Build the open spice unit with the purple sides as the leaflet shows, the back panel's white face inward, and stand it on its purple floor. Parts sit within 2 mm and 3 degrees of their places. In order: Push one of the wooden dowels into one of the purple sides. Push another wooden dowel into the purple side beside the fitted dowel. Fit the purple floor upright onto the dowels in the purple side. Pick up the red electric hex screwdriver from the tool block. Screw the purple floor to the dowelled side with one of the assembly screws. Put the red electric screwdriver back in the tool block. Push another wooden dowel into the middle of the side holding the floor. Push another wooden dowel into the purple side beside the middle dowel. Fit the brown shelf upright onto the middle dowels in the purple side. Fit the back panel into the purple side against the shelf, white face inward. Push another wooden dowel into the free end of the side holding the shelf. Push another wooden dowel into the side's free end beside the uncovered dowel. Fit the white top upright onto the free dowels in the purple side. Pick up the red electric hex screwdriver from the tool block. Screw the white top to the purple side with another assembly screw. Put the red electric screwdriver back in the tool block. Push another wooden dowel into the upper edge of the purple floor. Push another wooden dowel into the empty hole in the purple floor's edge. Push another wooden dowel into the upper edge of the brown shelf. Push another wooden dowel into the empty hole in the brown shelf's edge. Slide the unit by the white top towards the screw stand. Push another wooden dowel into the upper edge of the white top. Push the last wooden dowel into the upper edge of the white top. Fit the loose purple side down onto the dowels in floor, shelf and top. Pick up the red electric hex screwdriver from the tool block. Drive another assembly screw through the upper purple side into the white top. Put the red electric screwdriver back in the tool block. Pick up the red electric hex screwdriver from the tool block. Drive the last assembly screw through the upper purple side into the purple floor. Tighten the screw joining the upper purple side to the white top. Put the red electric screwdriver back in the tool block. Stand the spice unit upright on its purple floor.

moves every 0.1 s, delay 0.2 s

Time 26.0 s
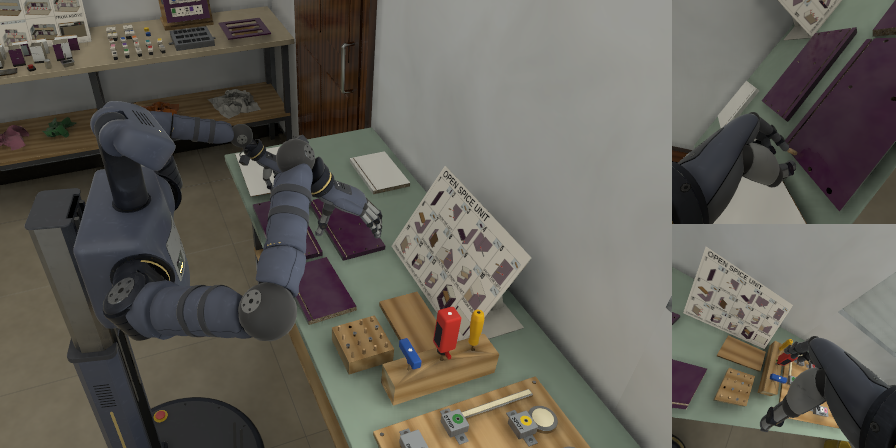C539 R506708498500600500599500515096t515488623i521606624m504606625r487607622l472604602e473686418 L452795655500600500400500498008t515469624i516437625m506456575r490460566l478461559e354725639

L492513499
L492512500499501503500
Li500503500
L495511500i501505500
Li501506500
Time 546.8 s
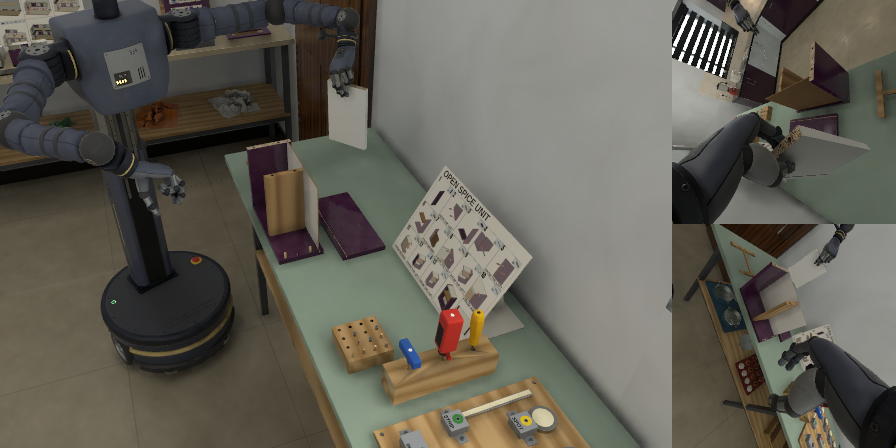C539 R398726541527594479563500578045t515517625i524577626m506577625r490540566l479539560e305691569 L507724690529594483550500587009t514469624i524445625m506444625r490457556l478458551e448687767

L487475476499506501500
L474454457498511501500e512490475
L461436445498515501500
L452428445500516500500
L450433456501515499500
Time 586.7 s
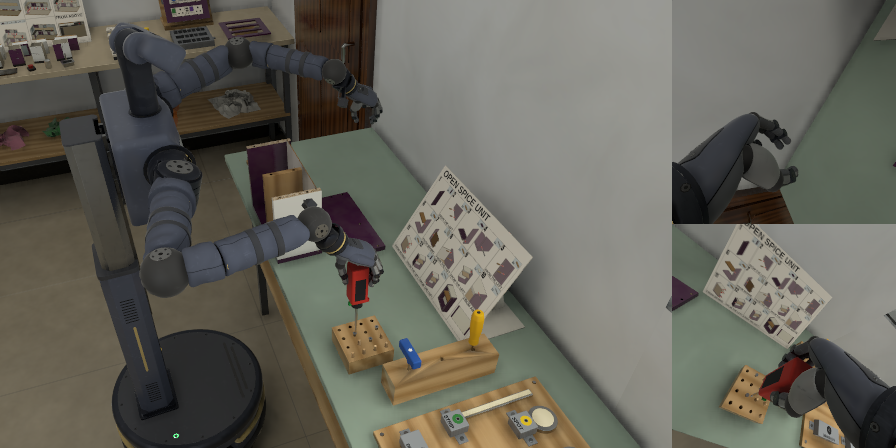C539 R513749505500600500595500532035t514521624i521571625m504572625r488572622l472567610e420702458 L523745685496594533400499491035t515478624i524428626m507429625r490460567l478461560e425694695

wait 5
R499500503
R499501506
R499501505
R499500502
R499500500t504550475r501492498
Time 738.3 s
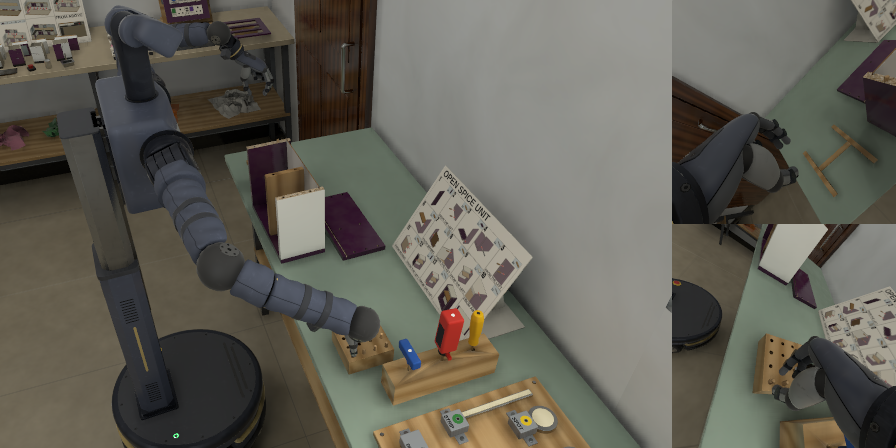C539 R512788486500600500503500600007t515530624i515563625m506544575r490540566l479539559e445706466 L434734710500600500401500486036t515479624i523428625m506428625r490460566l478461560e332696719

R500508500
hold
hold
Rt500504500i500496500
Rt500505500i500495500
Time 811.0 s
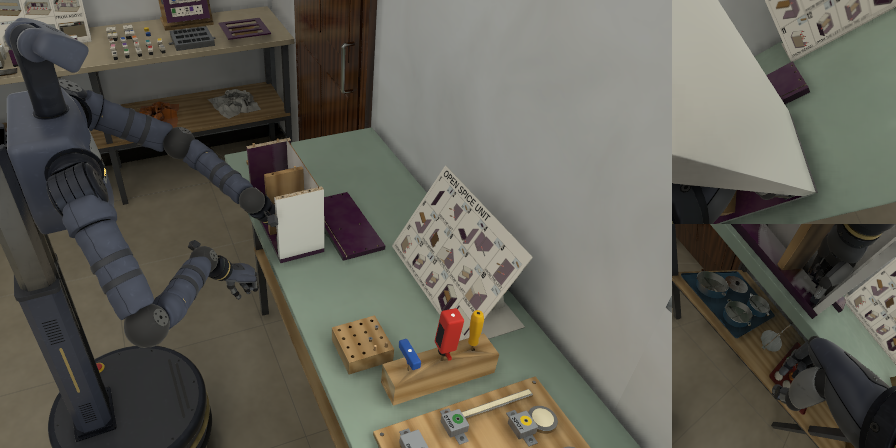C539 R434820561502600499579499561008t515531624i515563625m506544574r490541566l478539560e399753469 L470806593509598483412500452021t516479606i517428607m506456574r490459566l479461560e383742641

L500502500t500503501i500504501
Li500504501
Li500504501
Li501505500
Li501505500
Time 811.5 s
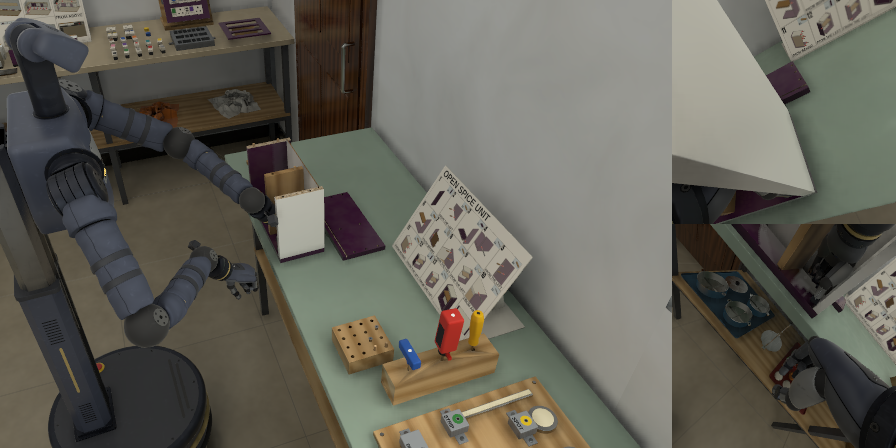C539 R434820561502600499579499561008t515531624i515563625m506544574r490541566l478539560e399753469 L470806593509598483412500452018t517479606i518435608m506456574r490459566l479461560e383742640

Li501505500
Li500505500
Li500505500
Li500505500
Li500505500
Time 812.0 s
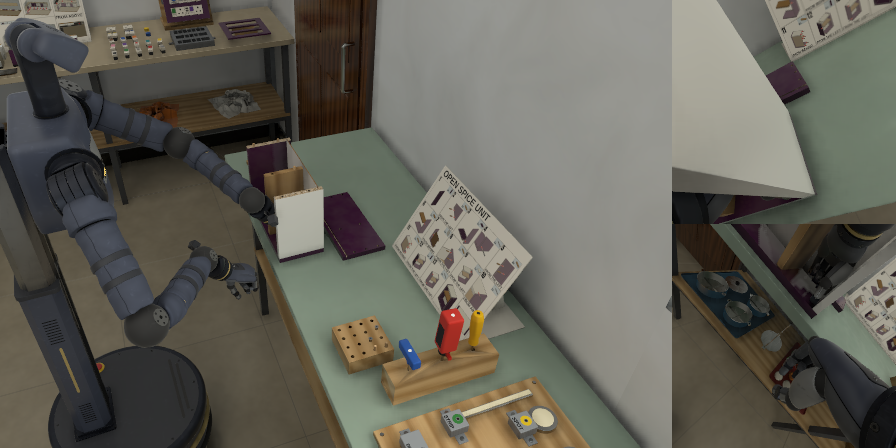C539 R434820561502600499579499561008t515531624i515563625m506544574r490541566l478539560e399753469 L470806593509598483412500452016t516480606i519442608m506456574r490459566l479461560e383742640

Lt501500500i500501500
Lt501496500i501502499m500500498r500500498l500500499
Lm500500497r500500497l501500497
Li500502499m500500497
Lt500497500i500502499m500500497r500500497l501500497
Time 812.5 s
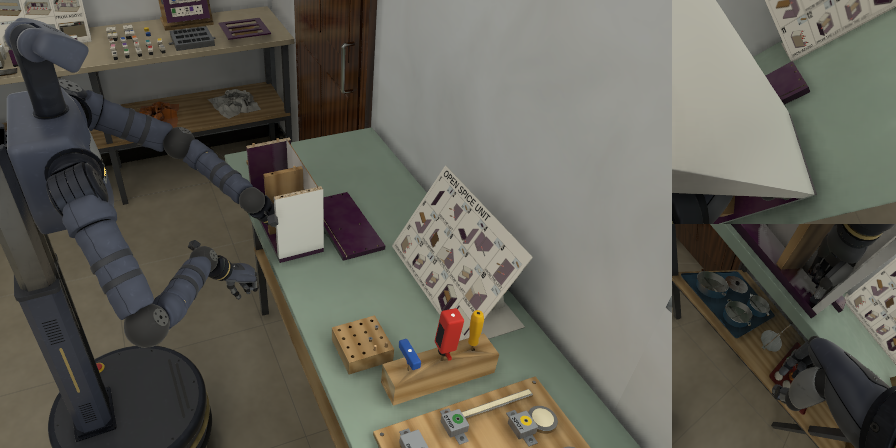C539 R434820561502600499579499561008t515531624i515563625m506544574r490541566l478539560e399753469 L470807593509598483412500452012t516479606i519447608m506457574r490459566l478461560e383742640

L500499501i500502499m500500497r500500497l500500498
L500495501i500502500m500500497l500500498
L500494501t500498500i500502500m500500497r500499498l500499498
L499496500i500502500r500499498
Lt501497500i500499501m500500506r500500505l500500505
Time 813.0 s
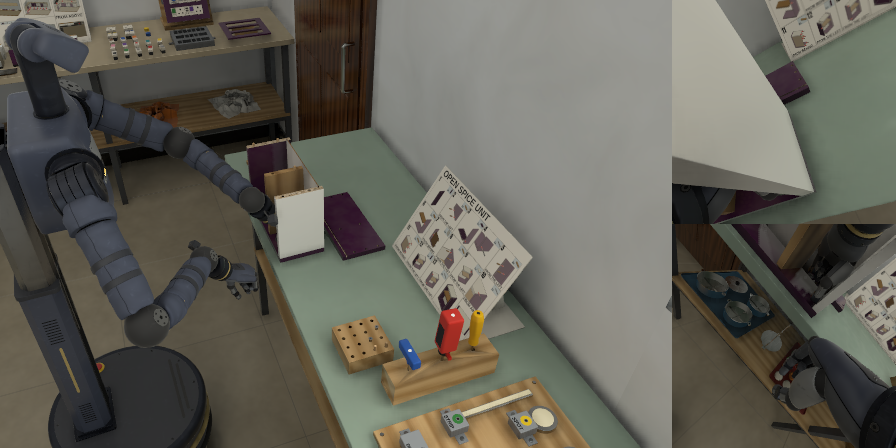C539 R434820561502600499579499561008t515531624i515563625m506544574r490541566l478539560e399753469 L470806593509598483412499452006t517474606i520450606m506456569r490460561l479461555e383742641

Lt501496501r500501506
Lt501496500
L500500500t500495500
L500498500t500495500
L499494501t500495500
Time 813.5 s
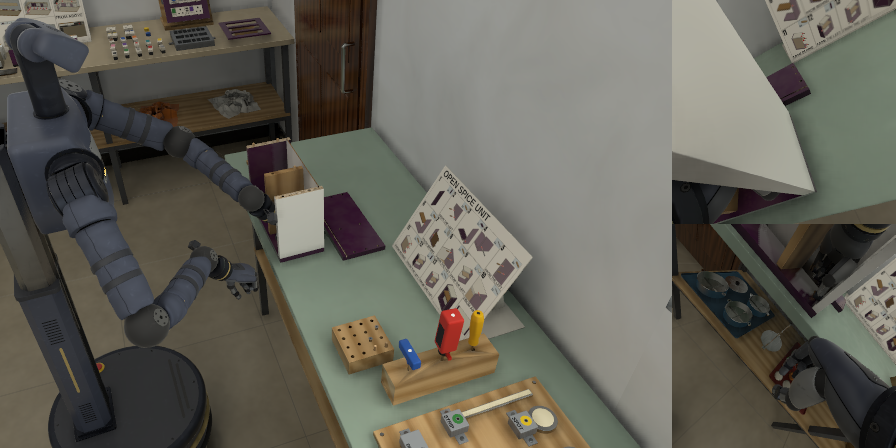C539 R434820561502600499579499561008t515531624i515563625m506544574r490541566l478539560e399753469 L470805593509598483412500452002t517470606i520450607m506457573r490460566l478461559e383742641

L499490502t500495500
L499488502t500495500
L499489501t500495500
Lt500495500
Lt500499499
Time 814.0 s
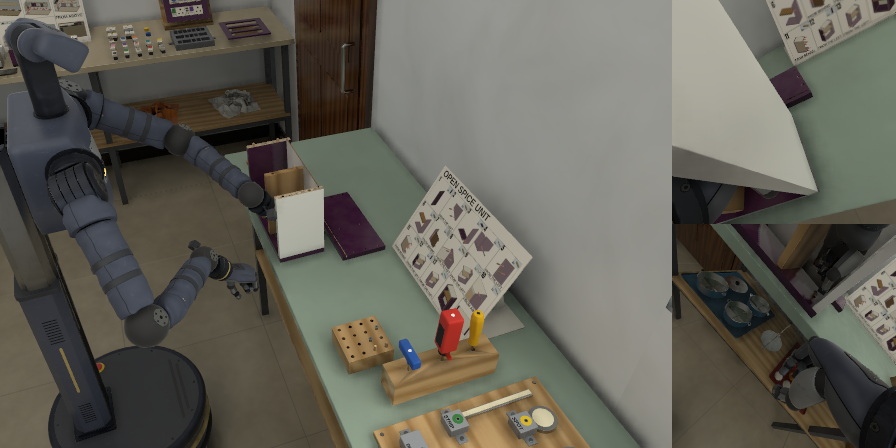C539 R434820561502600499579499561008t515531624i515563625m506544574r490541566l478539560e399753469 L470802594509598483412500452000t517463606i520449608m506456574r490460566l478460560e383741643

Lt500498498i500503498m500500499r500500498l501500498
Lm500500497r500500497
Lr500500497l500500497
Lt501498499m500500497r500500497
L500500501501499500500t501500500i500500499r500500499
L499500501503497501500t500507501i499490501m500500501r500500501l500500501
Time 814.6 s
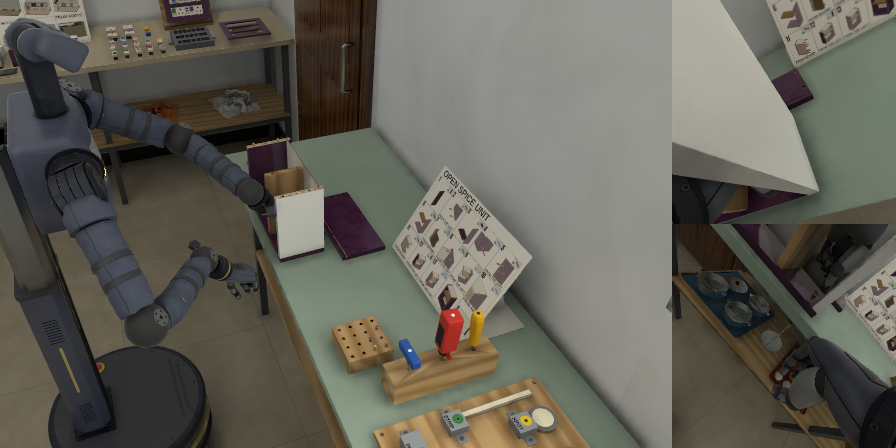C539 R434820561502600499579499561008t515531624i515563625m506544574r490541566l478539560e399753469 L470800594509598483412500452000t517461606i519449607m506456572r490460563l479460558e383740644

L498500501504496502500t499515501i497480501m500500502r500500502
L499500502504497502500t499518500i497479500r500500502l500500502
L500501503503498502500t499513500m500500502r500500502
L500502502m500500502r500500502
L500502500t500502500i500498500l501500501
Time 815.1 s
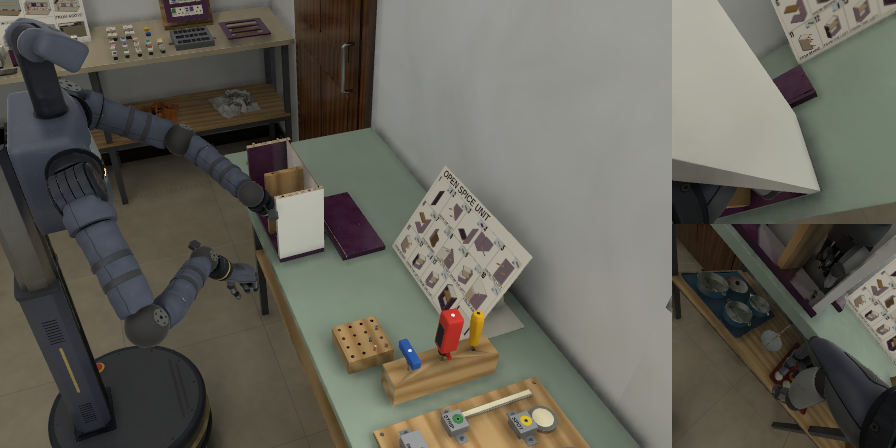C539 R434820561502600499579499561008t515531624i515563625m506544574r490541566l478539560e399753469 L469800595507599488414500449014t517474607i517432608m507456572r490460564l478460558e384740641

L500502500
L500502500
L499502500
L499502500
L500503500
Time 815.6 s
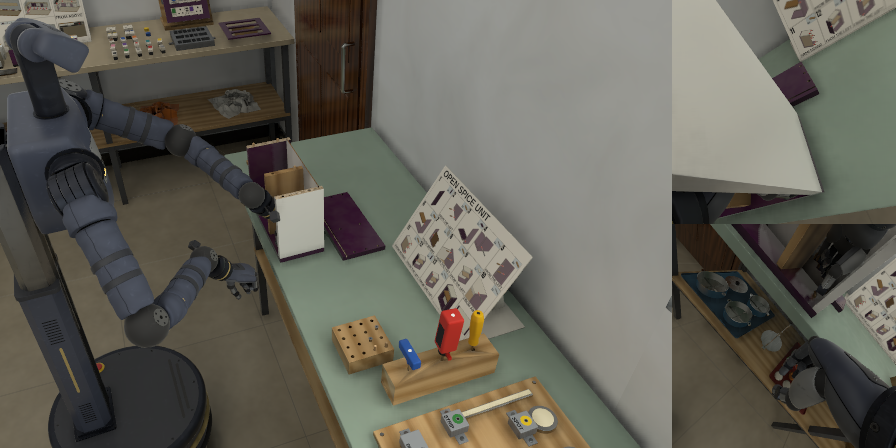C539 R434820561502600499579499561008t515531624i515563625m506544574r490541566l478539560e399753469 L469801595506599490415500448024t517480607i517426607m507456574r490460566l479461559e384740640

L500503500
L500502500
L500502501
L500504500
L499505500
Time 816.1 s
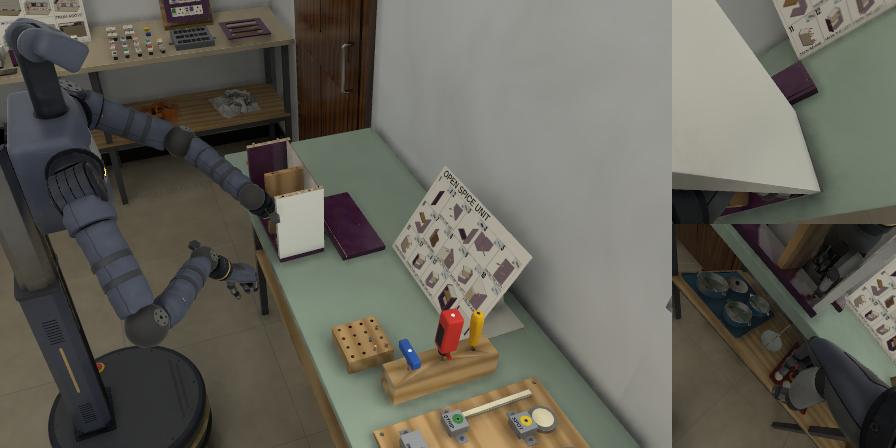C539 R434820561502600499579499561008t515531624i515563625m506544574r490541566l478539560e399753469 L469802595506599490415500448024t517480607i517426607m507456574r490460566l479461559e384741640

L499505500
L500505500
L500505500
L500504500
L500503500
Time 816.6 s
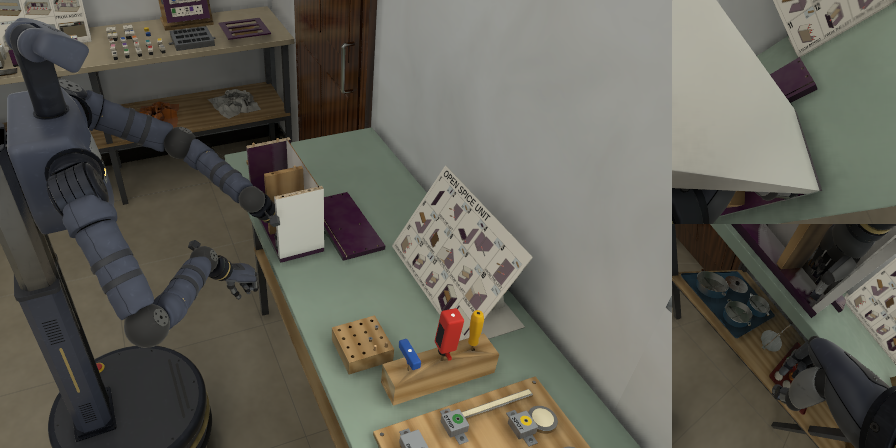C539 R434820561502600499579499561008t515531624i515563625m506544574r490541566l478539560e399753469 L469805595506599490415500448024t517480607i517426607m507456574r490460566l479461559e384742639

hold
hold
L500500500
hold
hold
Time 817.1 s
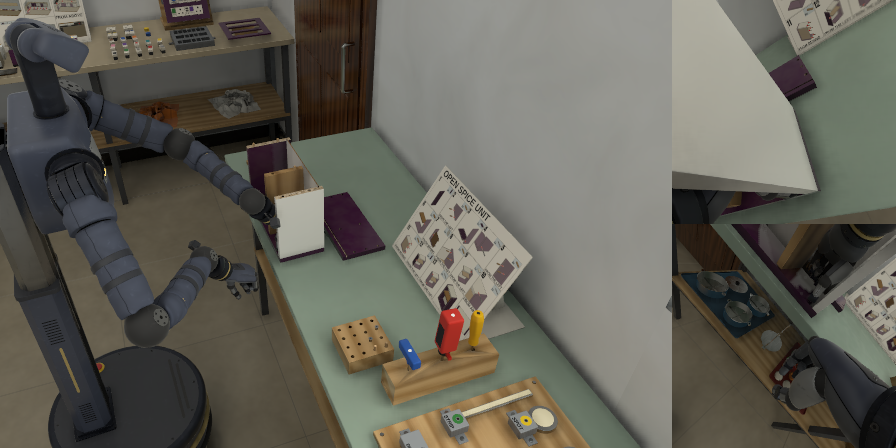C539 R434820561502600499579499561008t515531624i515563625m506544574r490541566l478539560e399753469 L469806595506599490415500448024t517480607i517426607m507456574r490460566l479461559e384742639

hold
Lt500501500
hold
hold
hold
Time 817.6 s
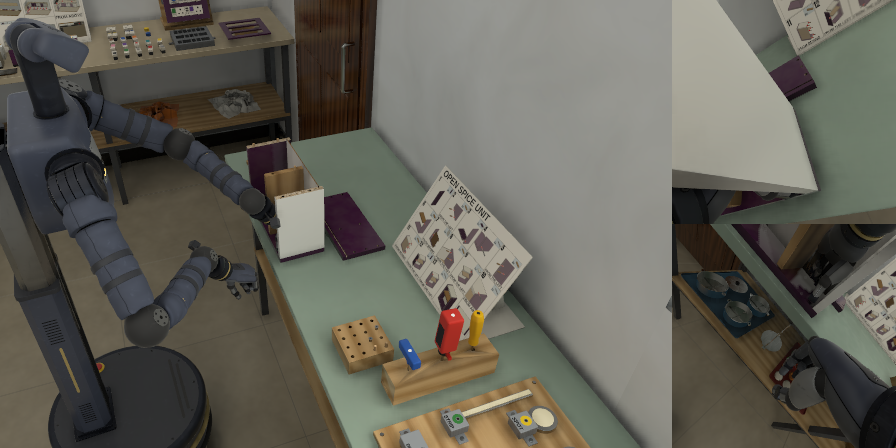C539 R434820561502600499579499561008t515531624i515563625m506544574r490541566l478539560e399753469 L469806595506599490415500448024t517480607i517426607m507456574r490460566l479461559e384742638

hold
hold
hold
hold
hold
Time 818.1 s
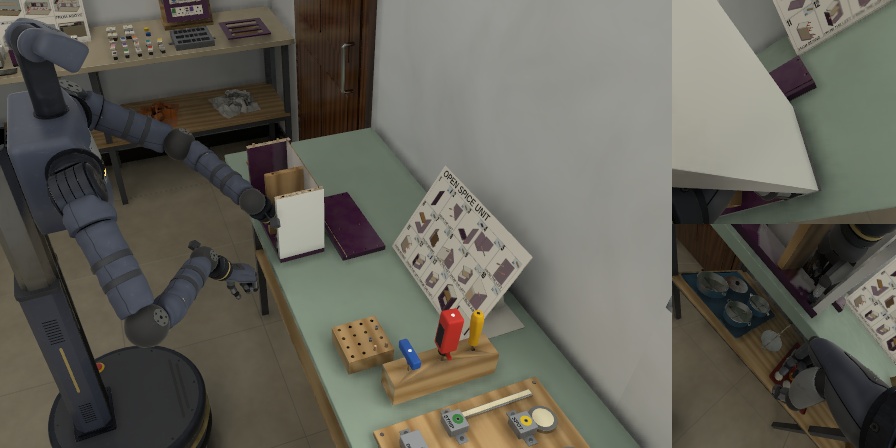C539 R434820561502600499579499561008t515531624i515563625m506544574r490541566l478539560e399753469 L469806595506599490415500448024t517480607i517426607m507456574r490460566l479461559e384742638

hold
hold
hold
hold
hold
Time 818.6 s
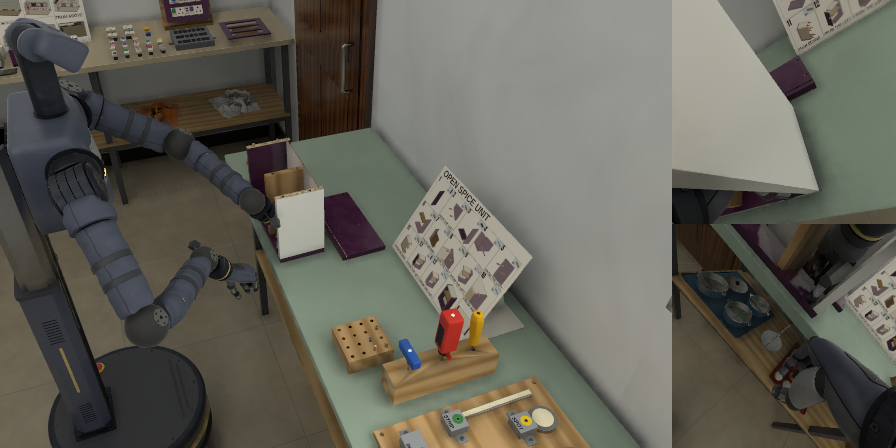C539 R434820561502600499579499561008t515531624i515563625m506544574r490541566l478539560e399753469 L469806595506599490415500448024t517480607i517426607m507456574r490460566l479461559e384742638

hold
hold
hold
hold
hold
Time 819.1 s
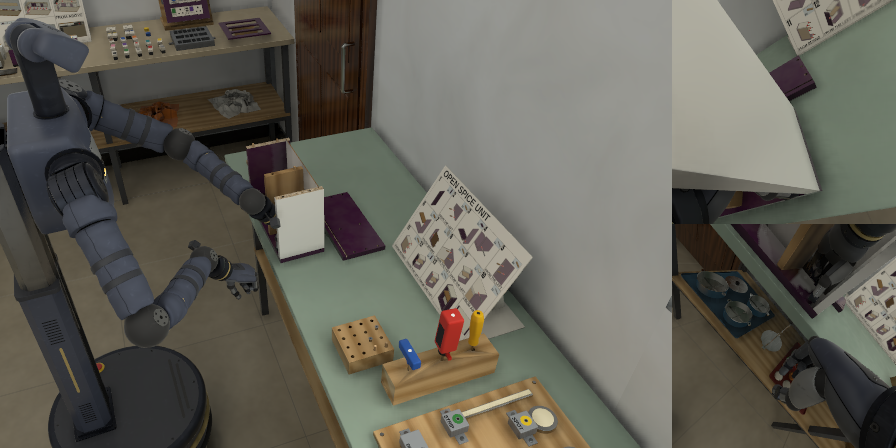C539 R434820561502600499579499561008t515531624i515563625m506544574r490541566l478539560e399753469 L469806595506599490415500448024t517480607i517426607m507456574r490460566l479461559e384742638

hold
hold
hold
hold
hold
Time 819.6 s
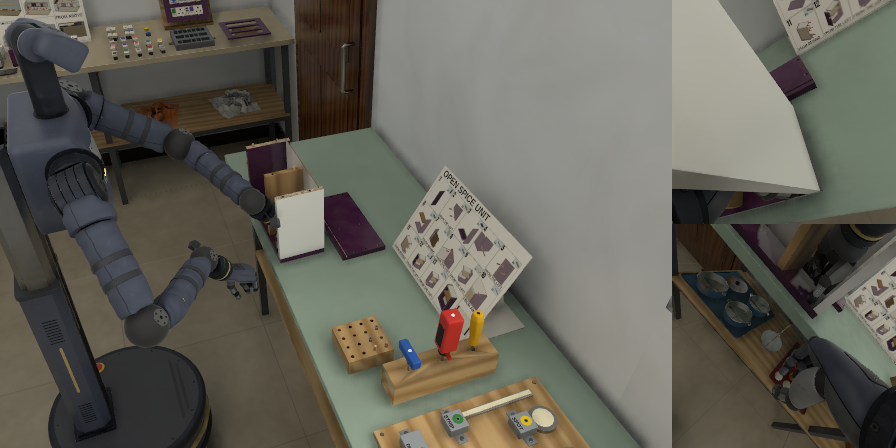C539 R434820561502600499579499561008t515531624i515563625m506544574r490541566l478539560e399753469 L469806595506599490415500448024t517480607i517426607m507456574r490460566l479461559e384742638

hold
hold
hold
hold
hold
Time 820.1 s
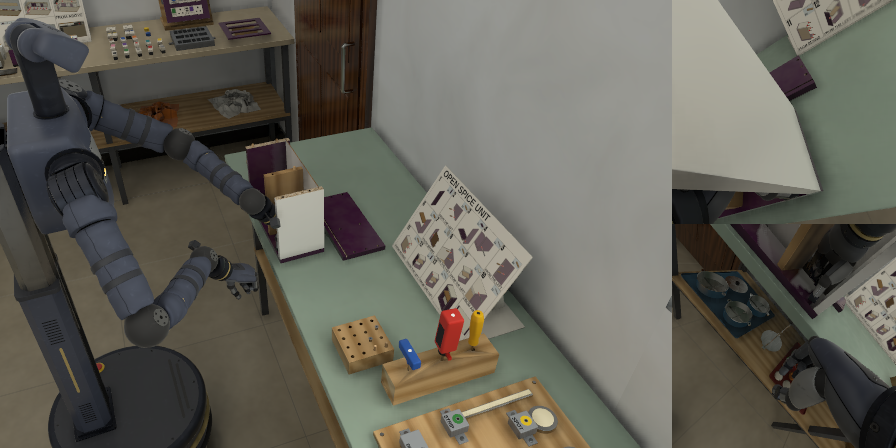C539 R434820561502600499579499561008t515531624i515563625m506544574r490541566l478539560e399753469 L469806595506599490415500448024t517480607i517426607m507456574r490460566l479461559e384742638

hold
hold
Lt499499500
hold
hold
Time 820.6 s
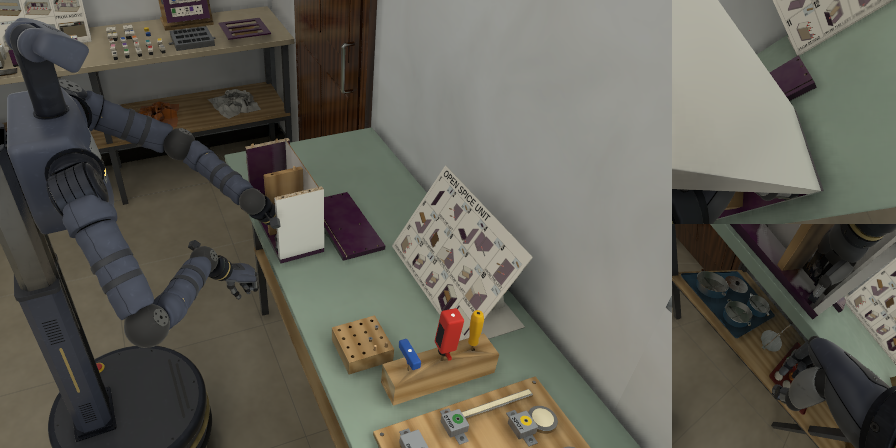C539 R434820561502600499579499561008t515531624i515563625m506544574r490541566l478539560e399753469 L469806595506599490415500448024t517481607i517426607m507456574r490460566l479461559e384742638

hold
hold
Lt500500499
hold
hold
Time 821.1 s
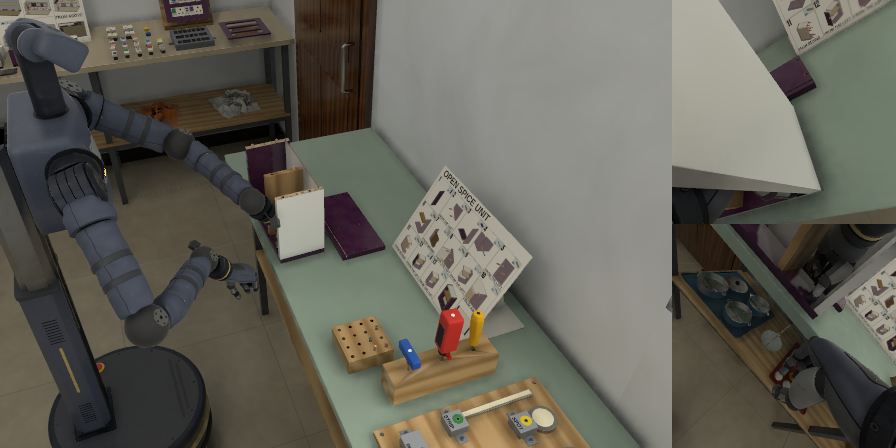C539 R434820561502600499579499561008t515531624i515563625m506544574r490541566l478539560e399753469 L469806595506599490415500448024t516480607i517426607m507456574r490460566l479461559e384742638

hold
L500501500t500498501i500504500
Lt501497501
Li501505500
Lt501498500i501505500
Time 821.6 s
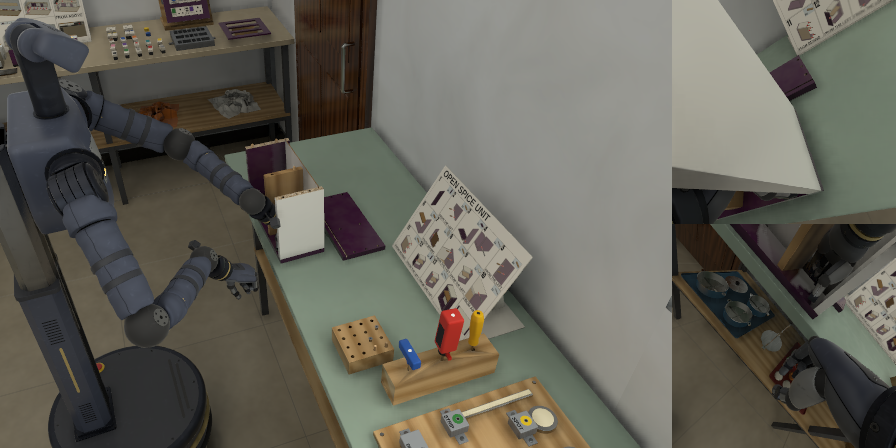C539 R434820561502600499579499561008t515531624i515563625m506544574r490541566l478539560e399753469 L469806595506599490415500448023t516480606i517427607m507456574r490460566l479461559e384742638

Lt501497500i501505500
Li500505500
Lt500497500i500504500
Lt500497500i500504500
Lt500496500i500504500
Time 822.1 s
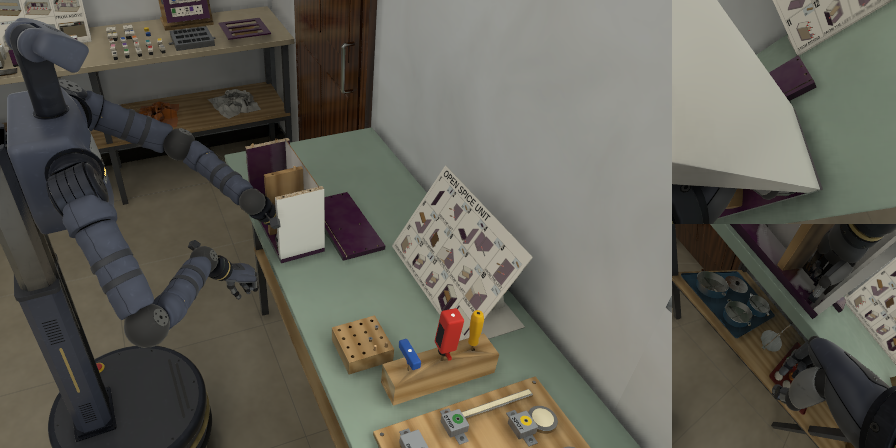C539 R434820561502600499579499561008t515531624i515563625m506544574r490541566l478539560e399753469 L469807595506599490415500448016t517476606i518434607m507456574r490460566l479461559e384742638

Lt500496500i500504500
Lt500496500i500504500
Lt500496500i500504500
Lt501496500i501504500
Lt501496500i501504500
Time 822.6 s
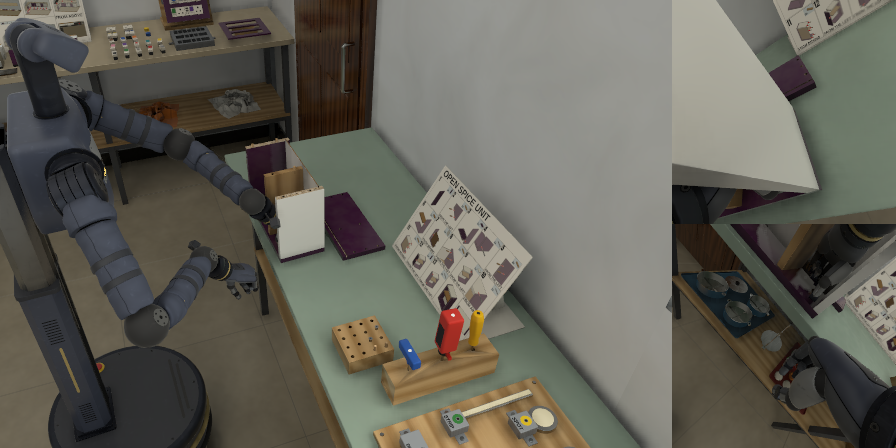C539 R434820561502600499579499561008t515531624i515563625m506544574r490541566l478539560e399753469 L469807595506599490415500448007t517470606i518440607m507456574r490460566l479461559e384742638

Li500504501
Lt500497500i500504500
Lt500501500i499500500
Lt500499499i500501499m500500499r500499499l500500499
Lm500500497r500500497l500500498
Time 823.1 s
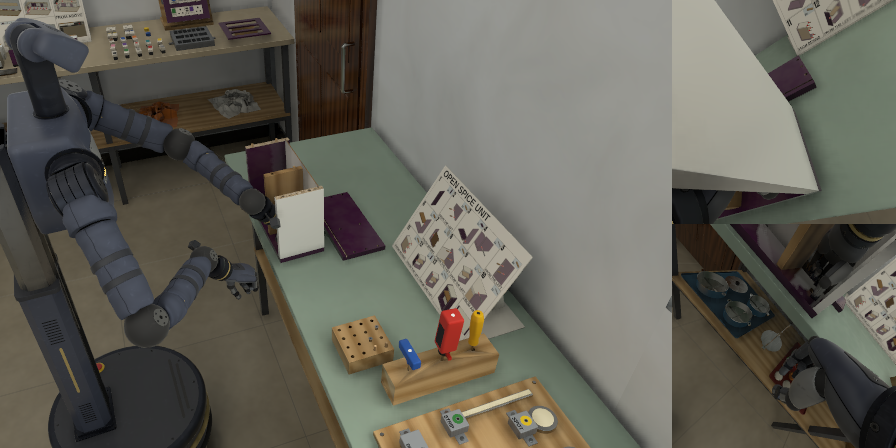C539 R434820561502600499579499561008t515531624i515563625m506544574r490541566l478539560e399753469 L469806595506599490415500448000t518465606i519446608m507456574r490460566l479461559e384742638

L500499500t500498499i500502499
L500497500m500500497r500500497l500500498
L500495500m500500497l500500498
L500494500t500498500i500502499r500499498
hold
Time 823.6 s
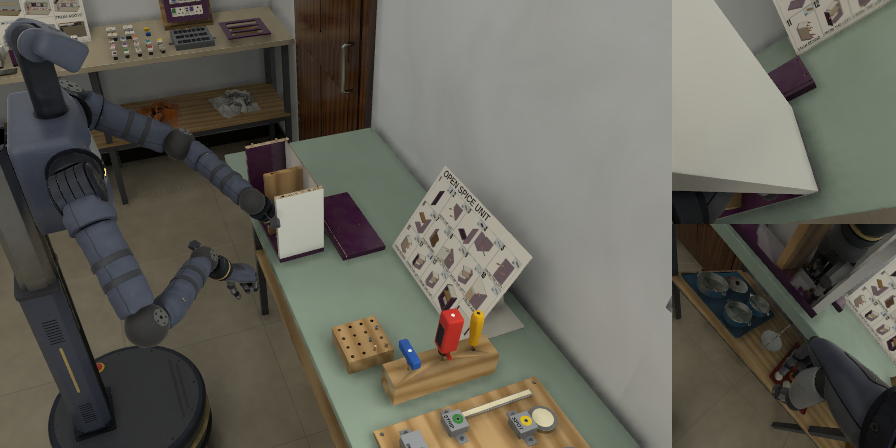C539 R434820561502600499579499561008t515531624i515563625m506544574r490541566l478539560e399753469 L469806595506599490415500448000t518465605i519446607m507456571r490460563l479460557e384742639

hold
hold
L500494502
L499488503e502493508
L498484503
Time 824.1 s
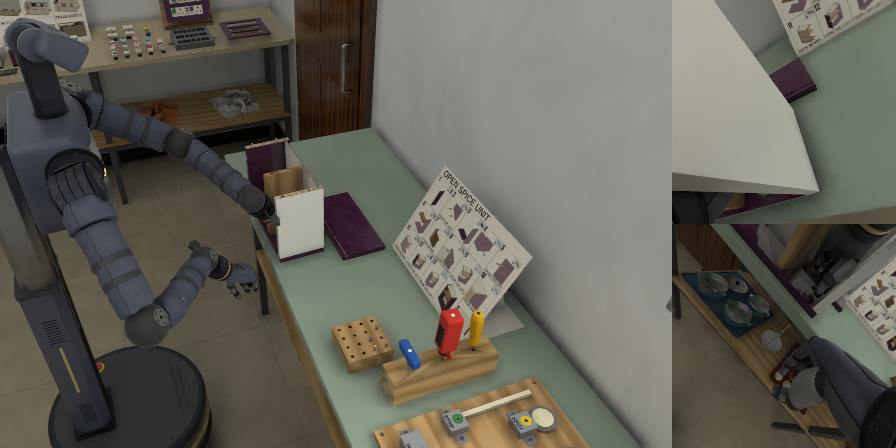C539 R434820561502600499579499561008t515531624i515563625m506544574r490541566l478539560e399753469 L469805595506599490415500448000t518465606i519446607m507456569r490459561l479460556e384742639

L498482502
L499476501
L500471501
L500469500
L500469500e505485507
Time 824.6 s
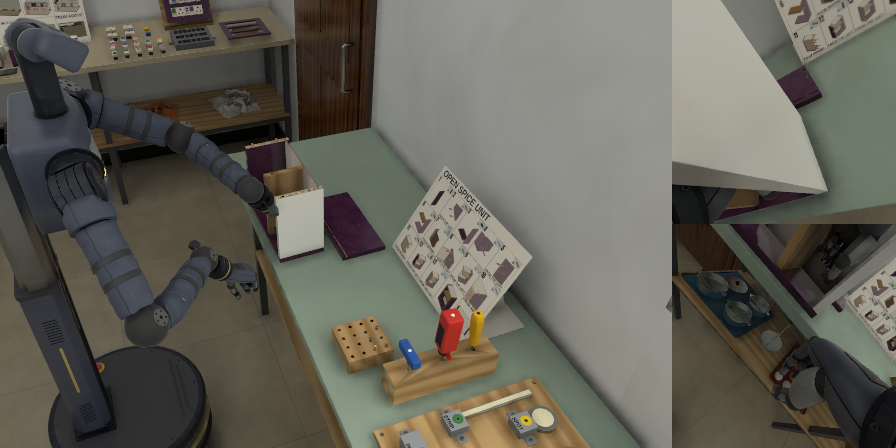C539 R434820561502600499579499561008t515531624i515563625m506544574r490541566l478539560e399753469 L468796596506599490415500448000t518465606i519446607m507456569r490459561l479460556e385738643

L500469500e505484506
L500469500e505485505
L500469500
L500469501
L500469500
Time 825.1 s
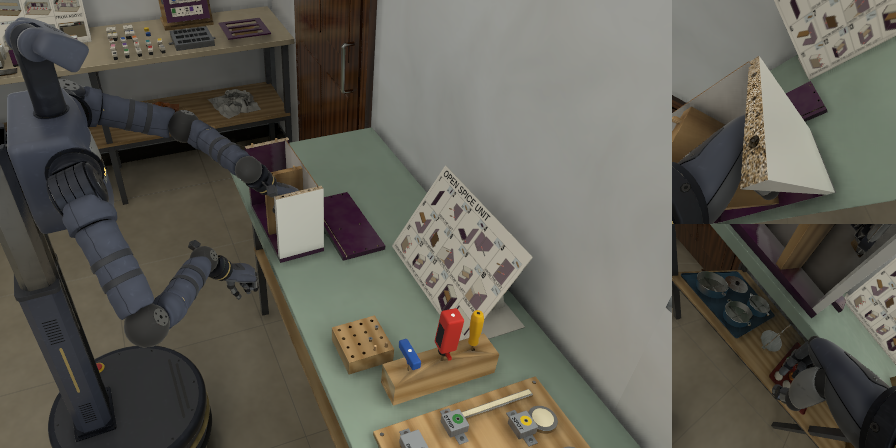C539 R434820561502600499579499561008t515531624i515563625m506544574r490541566l478539560e399752469 L469780596506599490415500448000t518465606i519446607m507456569r490459561l479460556e387731647

L499470500
L499469500
L500469500e505483501
L500469500e505482501
L500469500e504483501
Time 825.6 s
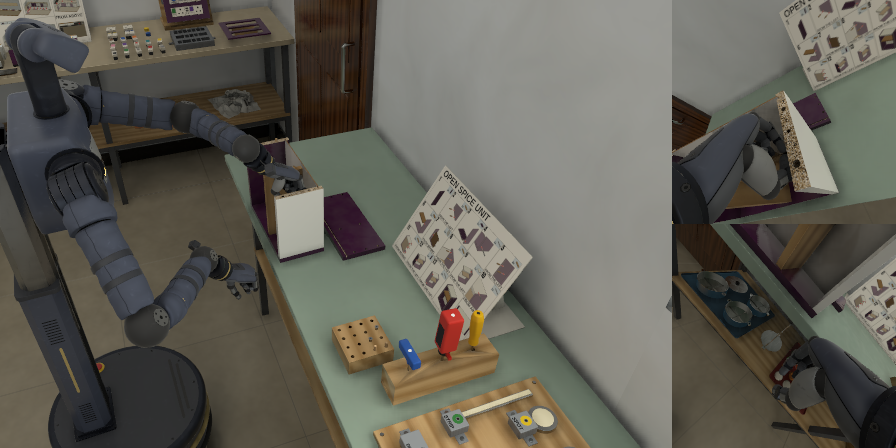C539 R434820561502600499579499561008t515531624i515563625m506544574r490541566l478539560e399753469 L468762596506599490415500448000t518465606i519446607m507456569r490459561l479460556e389724648

L499470501
R500496499 L499471501498499498500
R500481495 L497476504494498495500
R499464490 L495484508489497491500
R499455488 L493491510487497489500
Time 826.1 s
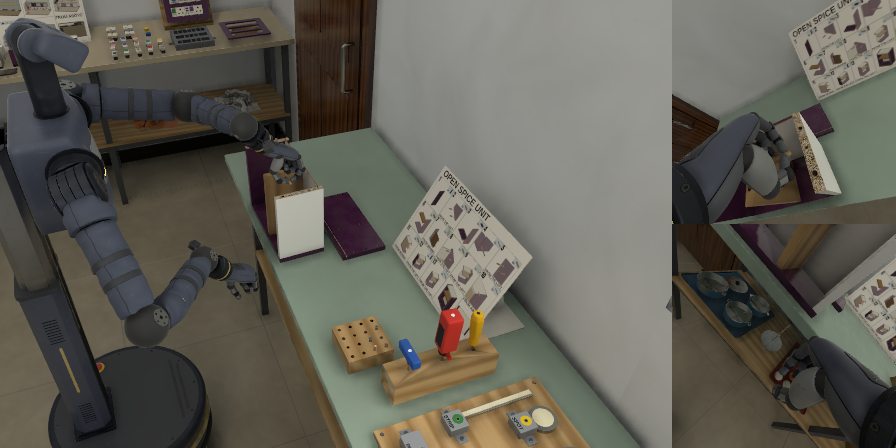C539 R434820561502600499579499561008t515531624i515563625m506544574r490541566l478539560e399752469 L468746597507599489415500447000t518465606i519446607m507456569r490459561l479460556e391715649

R499454488 L492495510486496488500
R500454487 L492496509486496488500
R500455487 L493497508486496489500e481518523
R500455487 L493497508486497489500
R500454488 L493497509487497488500
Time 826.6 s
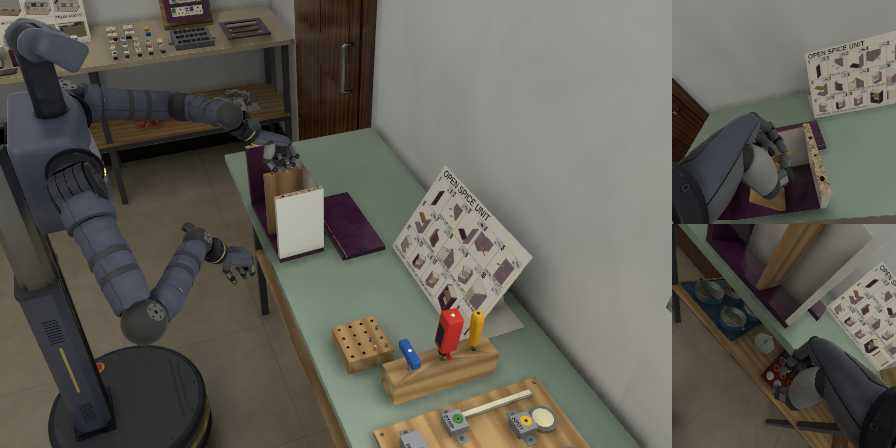C539 R434797555503600499579499561008t515531624i515563625m506544574r490541566l478539560e402740460 L466740600528591468419504441000t518465606i519446607m507456569r490459561l479460556e383723661

R502454491500499500500 L493498509487496488500
R504455495500498501500 L493498509486496488500
R508457499500497501500 L493499508486496488500
R512458503500496500500e511484503 L494500508486496489500
R515459508500495500500 L494503508486497489500
